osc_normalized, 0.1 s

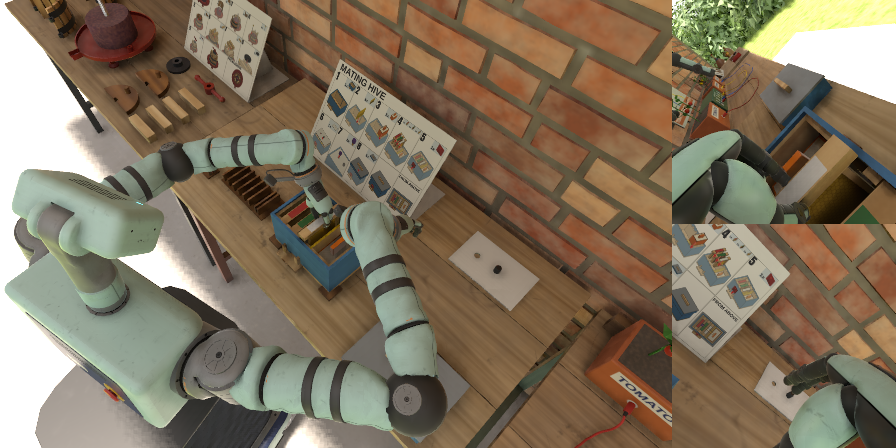R 476 -336 257, 0 0 -100, 92 -38 0, 81, tips 13 -10 103, 18 89 104, 3 90 105. L 487 -137 160, 0 0 -100, 26 97 0, 8, tips 13 -25 104, 13 -54 105, 5 -38 53. Base. Camera 14 -480 1071, 45 28 -85, 53 -85 0

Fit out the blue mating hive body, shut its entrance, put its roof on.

[0.000, 0.000, 0.000, 0.000, 0.000, 0.000, -1.00, 0.000, 0.000, 0.000, 0.000, 0.000, 0.000, 0.000, 0.000, 0.000, 0.002, 0.004, -0.007, -0.009, -0.006, 0.000, 1.00, 0.000, 0.000, 0.000, 0.000, 0.000, 0.000, 0.000, 0.000, 0.000, 0.000, 0.000, 0.000]
